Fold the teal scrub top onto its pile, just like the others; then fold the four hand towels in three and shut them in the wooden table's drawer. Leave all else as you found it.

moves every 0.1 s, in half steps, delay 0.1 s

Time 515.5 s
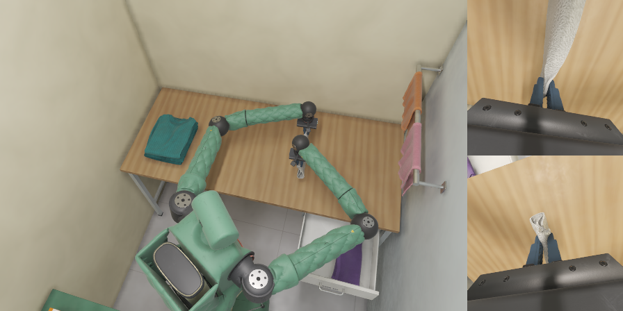C557 R559925499503600499404503529010e614878388 L574925553504600499404504528009e445884545

R533492440499504502500 L533492440e550502484
R534492434500504500500 L534492434e548500483
R533494427500504500500 L534492430
R533496422499504502500 L534494425
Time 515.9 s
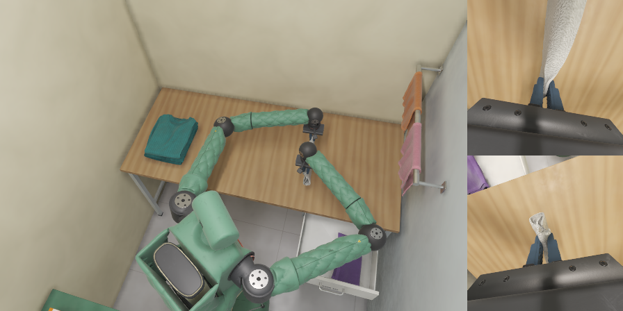C557 R567924484503600499405504531010e620878375 L582924539504600499404504527009e452884543

R533498418499506502500 L535496419502498501500
R533498415 L533498418
R534498409497504501500 L534498409e556508473
R534500405497506501500 L533498406503500499500e558502473
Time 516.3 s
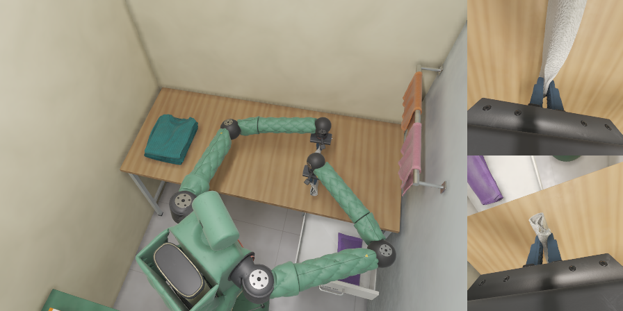C557 R575924466503600498406503534010e626879356 L590924521503600500404503527009e462885539

R532500404497506501500 L532498404e559504471
R530500403497506501500 L530500403
R529500402498506499500 L528502403
R524500402498506499500 L526502403501500498500
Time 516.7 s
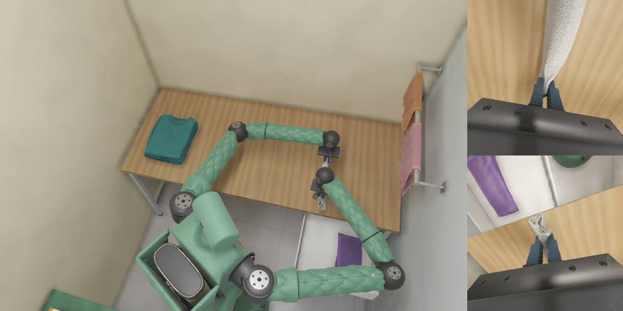C557 R582925445503600498408504538010e628879333 L597925499504600501404503527009e473886534

R520502401e496498402 L522502402
R516502404497504501500e494498399 L518502405503500499500
R511502408497506501500e490498406 L511504408
R508504411497506501500 L508504411
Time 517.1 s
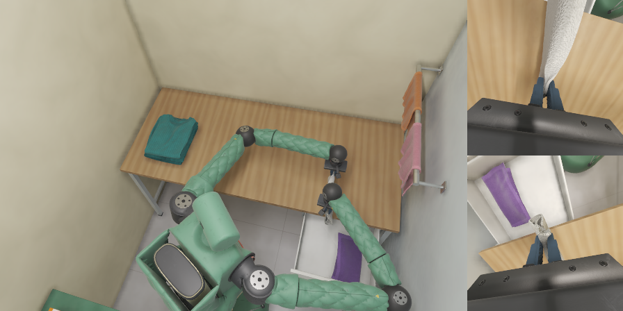C557 R586926426503600497408504540010e627878310 L601926481504600502404503527009e483887528

R502504412498506499500 L502506412e543510467
R500504413500506500500 L500506413503500499500
R496508411499504502500 L498508412
R495512409497504501500 L496512411
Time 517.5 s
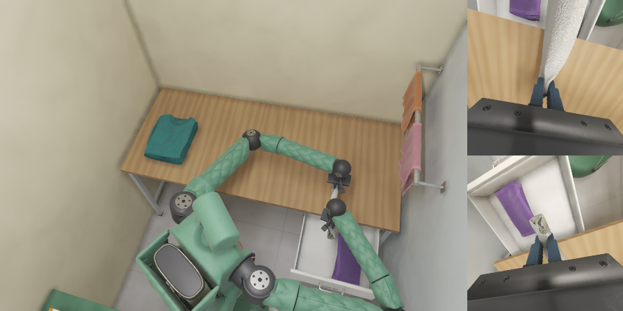C557 R587929404502600497410503543010e622877289 L603929459504600503404503527009e491889522

R494514410497506501500 L495514413503500499500
R493516417497506501500 L495516417
R494520424 L493520425e535514465
R494522433498504499500 L491522433
